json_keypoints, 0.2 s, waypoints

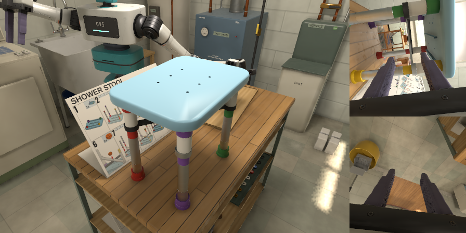R 488 -160 369, 42 1 -91, -3 100 0, 54. L 258 638 208, 98 -17 0, 0 0 100, 54. Base. Camera 1104 804 618, -77 -33 -55, -39 92 0
{"right": {"points": [437.4, -161.4, 477.7, 488.6, -196.9, 368.6, 486.5, -122.9, 368.7]}, "left": {"points": [139.5, 658.8, 208.1, 257.7, 638.0, 245.3, 257.7, 637.8, 171.0]}, "base": [0.0, 0.0, 0.000]}

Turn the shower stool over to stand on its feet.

{"done": true}
